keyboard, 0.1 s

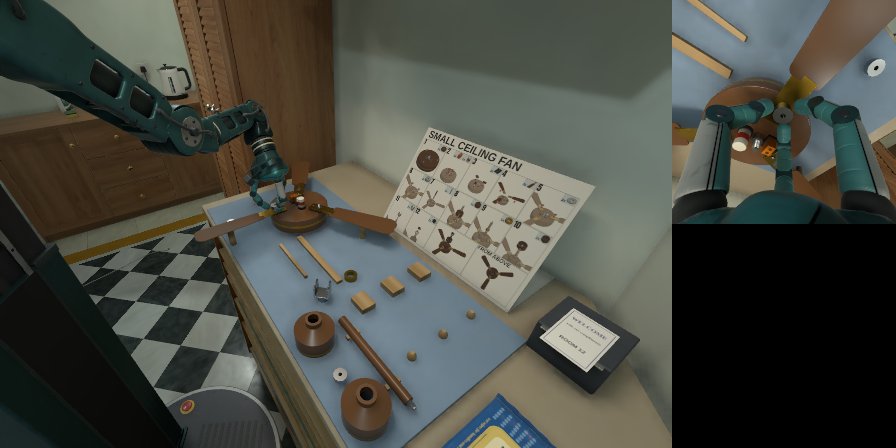R -186 477 772, -1 100 0, -62 0 79, 28, tips 0 -23 151, 20 11 151, -19 11 151. Base. Camera 566, -1 58 81, 100 2 0

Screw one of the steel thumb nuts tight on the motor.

> q11 z3
